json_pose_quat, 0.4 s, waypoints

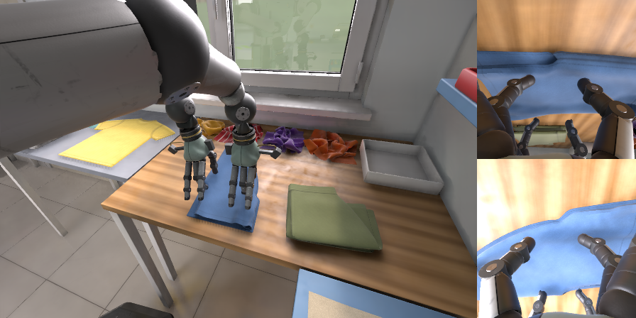R 626 27 47, 5 -6 -100, -75 -66 0, 59, tips 0 -39 145, 23 103 129, 0 37 147, -23 103 129. L 540 127 40, 15 -17 -97, 76 65 0, 58, tips 0 39 145, 23 -102 129, 0 -37 146, -23 -103 129. Base. Camera 358 -384 482, 40 71 -58, 85 -52 -5
{"right": {"position": [0.626, 0.027, 0.047], "rotation": [0.016, 0.909, -0.414, 0.037], "gripper": 0.059, "thumb": [0.000, -0.039, 0.145], "index": [0.023, 0.103, 0.129], "middle": [0.000, 0.037, 0.147], "ring": [-0.023, 0.103, 0.129]}, "left": {"position": [0.540, 0.127, 0.040], "rotation": [0.105, 0.414, 0.903, -0.047], "gripper": 0.058, "thumb": [0.000, 0.039, 0.145], "index": [0.023, -0.102, 0.129], "middle": [0.000, -0.037, 0.146], "ring": [-0.023, -0.103, 0.129]}, "base": [0.000, 0.000, 0.000]}

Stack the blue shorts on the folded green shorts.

{"right": {"position": [0.626, 0.025, 0.026], "thumb": [0.000, -0.040, 0.145], "index": [0.023, 0.102, 0.129], "middle": [0.000, 0.038, 0.147]}, "left": {"position": [0.539, 0.127, 0.022], "gripper": 0.059, "thumb": [0.000, 0.040, 0.145], "middle": [0.000, -0.038, 0.146]}}
